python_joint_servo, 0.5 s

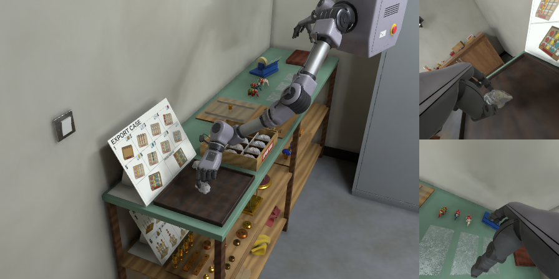R joints -47 140 122 8 -27 133, 507 -299 345, 0 0 -100, 100 0 0, 96, tips 15 -12 123, 26 105 124, 5 106 125, -16 106 122, -40 102 103. L joints -16 46 58 3 -61 115, 178 784 66, -5 16 -98, 36 -92 -17, 15, tips 14 -26 124, 22 -67 125, 5 -44 63, -12 -42 56, -28 -40 52. Torso joints 670. Base. Camera -817 1705 1081, 62 -59 -51, -69 -72 0
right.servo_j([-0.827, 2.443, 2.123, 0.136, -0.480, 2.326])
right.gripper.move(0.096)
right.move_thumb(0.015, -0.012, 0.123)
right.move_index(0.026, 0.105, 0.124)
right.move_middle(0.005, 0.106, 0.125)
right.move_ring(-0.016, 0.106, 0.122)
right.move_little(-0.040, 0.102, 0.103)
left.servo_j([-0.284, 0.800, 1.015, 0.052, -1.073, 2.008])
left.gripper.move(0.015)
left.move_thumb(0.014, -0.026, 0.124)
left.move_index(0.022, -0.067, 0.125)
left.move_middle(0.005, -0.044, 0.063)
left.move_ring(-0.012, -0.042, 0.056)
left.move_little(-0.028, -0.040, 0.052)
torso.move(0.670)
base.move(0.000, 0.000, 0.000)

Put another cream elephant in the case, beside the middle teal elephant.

right.servo_j([-0.827, 2.444, 2.123, 0.136, -0.481, 2.326])
left.servo_j([-0.330, 0.818, 1.417, 0.073, -1.438, 2.053])
left.gripper.move(0.000)
left.move_thumb(0.019, -0.048, 0.117)
left.move_index(0.020, -0.046, 0.118)
left.move_middle(0.005, -0.045, 0.063)
left.move_little(-0.027, -0.040, 0.051)
